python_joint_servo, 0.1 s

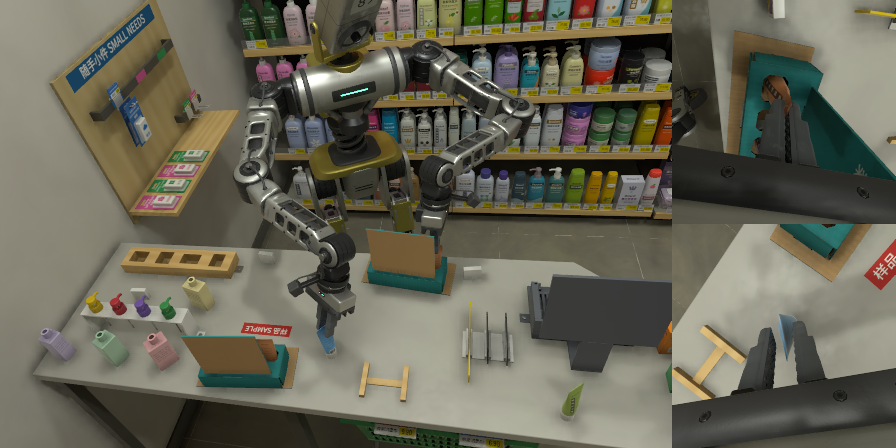R joints 83 20 -90 51 66 -86 96, 622 -234 108, 16 -31 -94, -89 -45 0, 18. L joints 75 30 -80 97 -110 83 124, 483 75 109, 18 -11 -98, 83 -51 21, 2. Torso joints 465. Base. Camera 1286 -220 1027, -73 6 -68, 22 96 -15
right.servo_j([1.452, 0.344, -1.572, 0.894, 1.158, -1.502, 1.682])
right.gripper.move(0.018)
left.servo_j([1.303, 0.516, -1.402, 1.689, -1.915, 1.457, 2.171])
left.gripper.move(0.002)
torso.move(0.465)
base.move(0.000, 0.000, 0.000)

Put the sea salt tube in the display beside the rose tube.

right.servo_j([1.452, 0.344, -1.572, 0.896, 1.157, -1.502, 1.683])
right.gripper.move(0.015)
left.gripper.move(0.004)
